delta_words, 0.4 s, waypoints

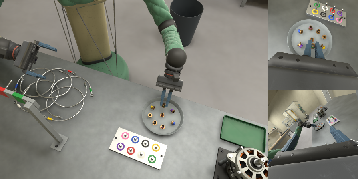R -349 616 539, 94 7 -32, -32 41 -85, 110. L 134 789 448, -22 69 -69, -95 0 30, 13. Camera 844, 0 83 55, 100 0 0

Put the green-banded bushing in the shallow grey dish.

R right 0 tipaway 0 L right 1 down 5 away 1 close 13
